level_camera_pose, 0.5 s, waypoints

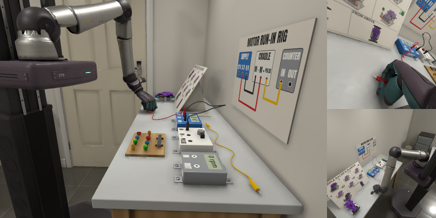R -77 318 1027, 6 99 11, 88 0 -48, 0, tips 17 36 104, 19 55 106, 7 43 71, -10 40 64, -21 39 58. Base. Camera 315, 0 28 96, 100 -1 0
R481580507506599511588500452000t500500500i500500500m500500500r500500500l500500500 B500500500

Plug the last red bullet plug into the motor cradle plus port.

R481578507t503517490i504484490m500500495r500500495l501500496
